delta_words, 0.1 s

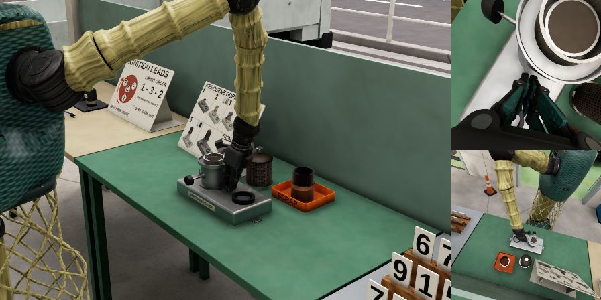R 10 824 1753, -24 95 19, 61 0 79, 2. Base. Camera 909, 0 37 93, 100 0 0

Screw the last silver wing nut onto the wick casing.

R away 1 tipaway 0 close 2 B500500500
